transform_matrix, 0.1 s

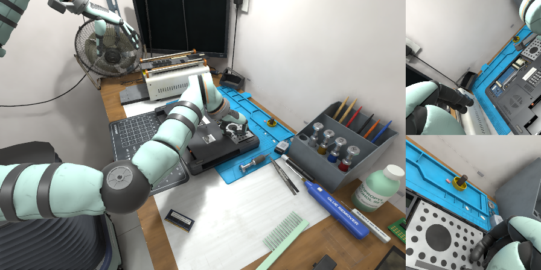R 753 -231 36, 0 1 -100, 89 -46 -1, 5, tips 14 27 91, 15 52 92, 5 36 62. L 523 22 273, 0 0 -100, -100 0 0, 81, tips 13 10 103, 18 -89 104, 3 -90 105. Camera 449 -592 477, 35 64 -68, 87 -49 -2
right matrix: 0.457 0.889 -0.004 0.753 0.889 -0.457 0.007 -0.231 0.004 -0.007 -1.000 0.036; gripper: 0.005; thumb: 0.014 0.027 0.091; index: 0.015 0.052 0.092; middle: 0.005 0.036 0.062
left matrix: 0.000 -1.000 -0.004 0.523 -1.000 0.000 0.004 0.022 -0.004 0.004 -1.000 0.273; gripper: 0.081; thumb: 0.013 0.010 0.103; index: 0.018 -0.089 0.104; middle: 0.003 -0.090 0.105

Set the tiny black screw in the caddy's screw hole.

right matrix: 0.576 0.817 0.002 0.751 0.817 -0.576 0.001 -0.229 0.002 0.001 -1.000 0.038; middle: 0.005 0.037 0.062
left matrix: -0.001 -1.000 -0.004 0.523 -1.000 0.001 0.003 0.022 -0.003 0.004 -1.000 0.273
